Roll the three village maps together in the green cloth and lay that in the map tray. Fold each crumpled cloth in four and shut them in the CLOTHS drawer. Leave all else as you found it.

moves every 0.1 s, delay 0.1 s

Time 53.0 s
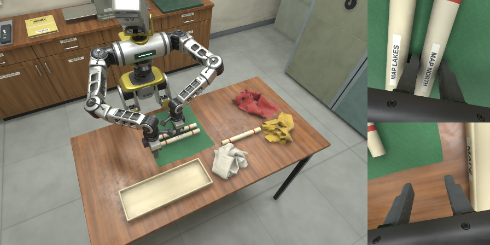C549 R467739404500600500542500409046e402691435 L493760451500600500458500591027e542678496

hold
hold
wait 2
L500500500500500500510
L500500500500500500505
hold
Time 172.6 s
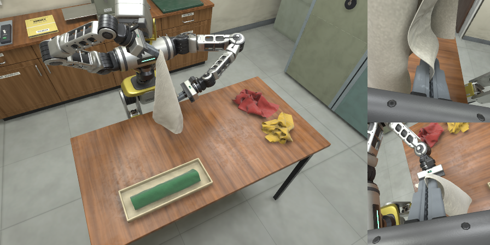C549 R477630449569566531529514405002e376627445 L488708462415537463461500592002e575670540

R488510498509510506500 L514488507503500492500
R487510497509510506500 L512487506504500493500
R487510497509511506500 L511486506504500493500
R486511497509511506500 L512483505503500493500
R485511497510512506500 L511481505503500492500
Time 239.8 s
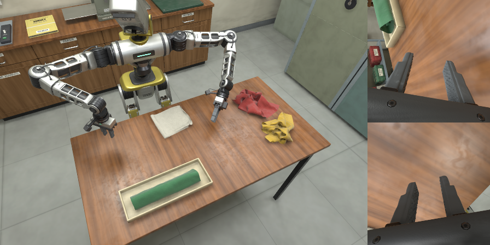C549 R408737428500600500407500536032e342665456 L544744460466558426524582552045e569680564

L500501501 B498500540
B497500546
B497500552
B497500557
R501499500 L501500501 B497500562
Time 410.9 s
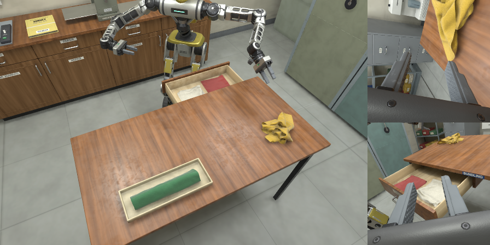C549 R424712580595509469469500405037e379708669 L628713509542547422477588541050e623673621

L509500507500498500500 B499500491
L509500506 B499500491
L509500507501498500500 B499500491
L510500508 B499500491
L510500507500498500500 B500500492
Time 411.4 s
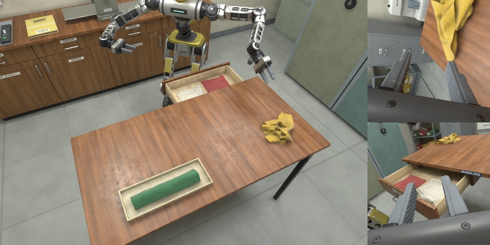C549 R421711584594509466466500406037e379708674 L628713509542547422477588541050e622670620

L510500507 B500500492
L510500507500498499500 B499500492
L509500507 B499500492
L509500506500499500500 B499500492
L509500505500498500500 B499500492
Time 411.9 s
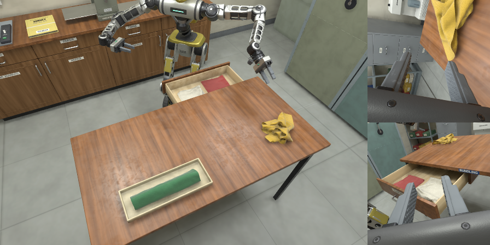C549 R418711587593509463463500407037e379708678 L628713510542547422478588541050e621666619

L508500506 B499500492
L508500507500498500500 B500500493
R501500499 L509500506 B500500494
L508500506500499500500 B499500494
L508500506500499500500 B499500494
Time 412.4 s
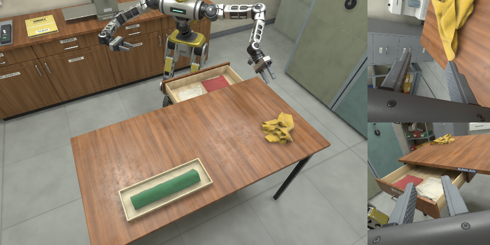C549 R416712589591509461460500408037e379708682 L628713510542547422478588541050e620664619

R500500500 L507499505500499500500 B500500495
R500500499500499500500 L506500504500498500500 B500500495
R501500499 L506501504 B500500495
L505500504500499500500 B499500496
R501500499 L505499504 B499500497
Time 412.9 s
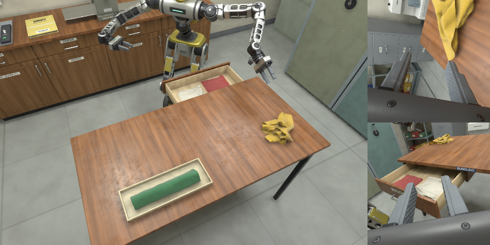C549 R414712591591509459459500409037e380708684 L629713510543547423478588541050e619662619

L505500504500499500500 B500500498
R501500499 L504500503 B500500498
R501500499 L502501501
L502500501
R501500499 L502500502 B500500499
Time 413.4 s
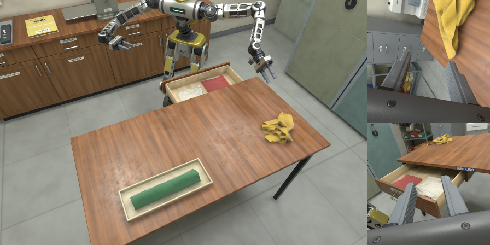C549 R414712592591509459459500409037e380708685 L630713511543547423477588541050e619661619

L503500502500499500500 B500500498
R499500501 L503500502 B500500496
R498500502 L504500503500499500500 B500500494
R497500503 L505500504 B499500491
R497500503500501500500 L507500505500499500500 B499500489
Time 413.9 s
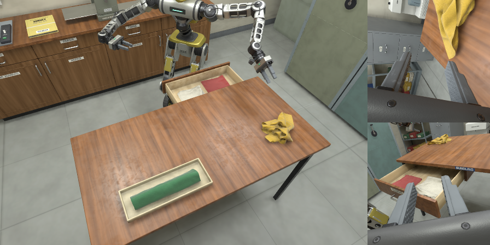C549 R413712593590509458458500409037e380708686 L630713510543547423477588541050e618660619

R497500504 L509500507500498500500 B499500486
R497500504500501500500 L511500508500498500500 B499500484
R497500503500501500500 L513500510500497500500 B498500483
R498500503500501500500 L516499512500497500500 B498500481
R499500502 L519500513500497500500 B498500480
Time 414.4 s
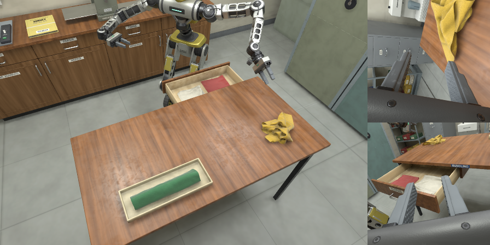C549 R408712600587509451451500413037e381707696 L626713508542547422478588541050e616658616

R498500502500501500500 L520500514500496500500 B498501479
L522500515500496500500 B498501478
R499500502 L523500516500496500500 B498500477
R499500502 L523500517500495500500 B498499477
L523500518500495500500 B498500477
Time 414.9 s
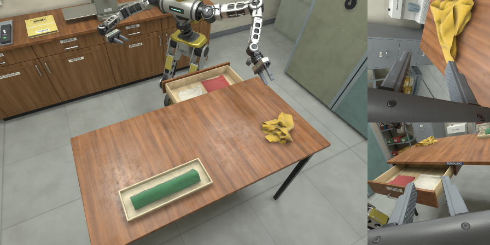C549 R402712611582509443443500418037e384707709 L625713507540547421479588541050e612654613

L524500518500496500500 B498500478
L526500517501496500500 B498500478
R500500499 L525500517501495500500 B499500479
R500500498 L523500517500495500500 B499500480
R501500497 L523500516500496500500 B498500482
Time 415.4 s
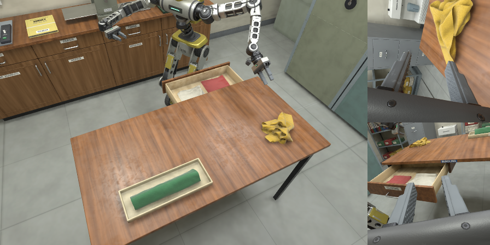C549 R397712621577509436436500423037e388706720 L624713507541547422479588542050e608650612

R502500498 L522500516500496500500 B498500484
R502500498500499500500 L521500515500496500500 B499500486
R501500497 L517501512500497500500 B499500488
R501500496500499500500 L516500511500497500500 B499500490
R502500497500499500500 L514500510 B499500492
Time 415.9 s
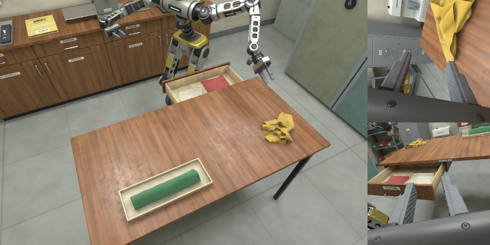C549 R395712626573509433432500426037e391707726 L626713508541547422478588541050e606649612

R502500496500499500500 L511499508500498500500 B500500495
R502500496500499500500 L509500506 B500500497
R502500496500499500500 L507501505500499500500
R502500497500499500500 L506500505500499500500
R501500497 L504500504500499500500
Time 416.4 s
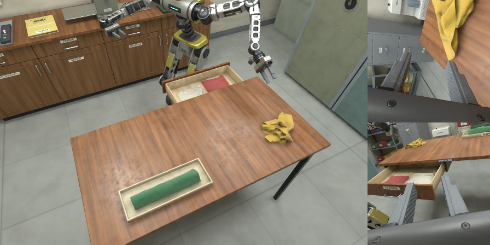C549 R395711627573509433432500426037e392708726 L629713510542547423477588541050e606649614

hold
hold
hold
R500502500 L500502500
R500508500e500508500 L500508500e500508500
R500516500e500516500 L500515500e500516500
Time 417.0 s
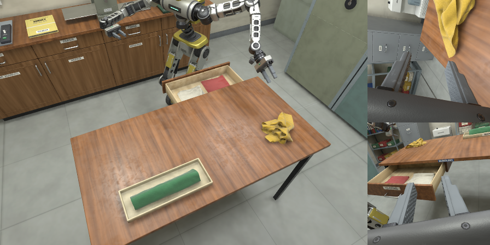C549 R396712626574509433433500426037e392709725 L630713511543547423477588541050e606649615

R500521500e500521500 L500521500e500521500
R500525500e501523500 L500525500e501524499
R500525500e501522499 L500525500e501524499
R500520500e500519500 L500520500e500520500
R500519500e500519500 L500519500e500519500
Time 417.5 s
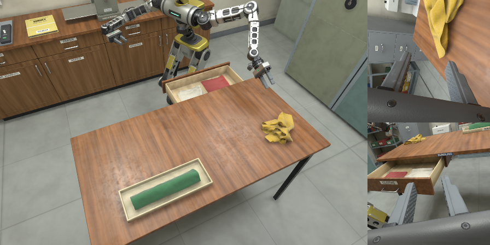C549 R396724626574509433433500426037e392720724 L630725511543547423477588541050e607660615

R500519500e500519500 L500519500e500519500
R500519500e500519500 L500519500e500519500
R500518500e500519500 L500518500e500519500
R500518500e500519500 L500518500e500518500
R500516500e499518500 L500516500e499517500
